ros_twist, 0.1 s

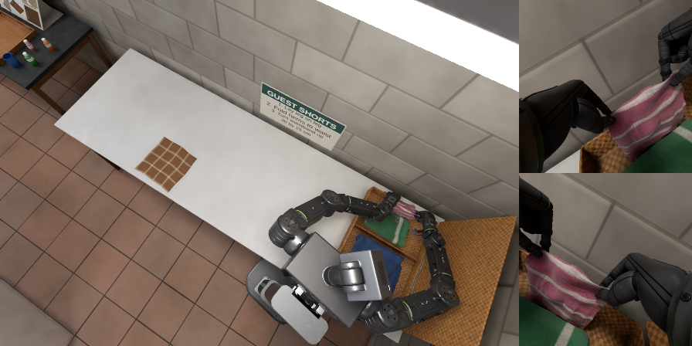R 673 -238 157, 26 34 -90, 91 22 35, 0, tips 13 29 104, 15 40 105, 5 38 53, -9 36 47, -18 35 43. L 652 -114 159, 37 -24 -90, -93 -10 -36, 0, tips 14 -29 104, 14 -41 105, 5 -38 53, -9 -36 47, -18 -35 43. Base. Camera -120 195 1583, 27 21 -94, 67 -74 3

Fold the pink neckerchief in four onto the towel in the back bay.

right_twist: {linear: {x: -0.069, y: -0.010, z: -0.068}, angular: {x: -0.01, y: 0.09, z: 0.00}}
right_gripper: {position: 0.000}
right_thumb: {thumb_x: 0.000, thumb_y: 0.000, thumb_z: 0.000}
right_index: {index_x: 0.000, index_y: 0.000, index_z: 0.000}
right_middle: {middle_x: 0.000, middle_y: 0.000, middle_z: 0.000}
right_ring: {ring_x: 0.000, ring_y: 0.000, ring_z: 0.000}
right_little: {little_x: 0.000, little_y: 0.000, little_z: 0.000}
left_twist: {linear: {x: -0.065, y: -0.016, z: -0.068}, angular: {x: 0.00, y: 0.00, z: 0.00}}
left_gripper: {position: 0.000}
left_thumb: {thumb_x: 0.000, thumb_y: 0.000, thumb_z: 0.000}
left_index: {index_x: 0.000, index_y: 0.000, index_z: 0.000}
left_middle: {middle_x: 0.000, middle_y: 0.000, middle_z: 0.000}
left_ring: {ring_x: 0.000, ring_y: 0.000, ring_z: 0.000}
left_little: {little_x: 0.000, little_y: 0.000, little_z: 0.000}
cmd_vel: {linear: {x: 0.000, y: 0.000}, angular: {z: 0.00}}
